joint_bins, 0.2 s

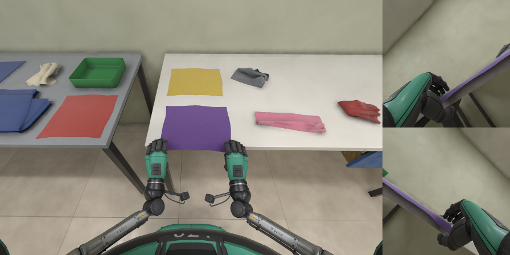R joints -3 34 -51 93 -101 -58 128, 428 -144 794, 86 1 -50, 50 0 86, 38, tips 15 20 124, 21 73 125, 4 73 125, -13 73 122, -27 75 109. L joints -2 27 -50 89 -104 -58 126, 435 109 792, 87 0 -49, -49 0 -87, 38, tips 15 -20 124, 21 -73 125, 4 -73 125, -13 -74 122, -28 -76 109. Torso joints 311. Base. Head 0 49. Camera 104 0 1360, 61 0 -79, 0 -100 0

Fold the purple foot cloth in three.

127 129 129 131 129 129 126 79 128 128 128 128 127 128 128 127 128 128 127 128 128 128 128 127 129 129 131 129 128 126 78 128 128 128 128 129 128 128 129 128 128 129 128 128 129 128 128 128 128 128 128 128
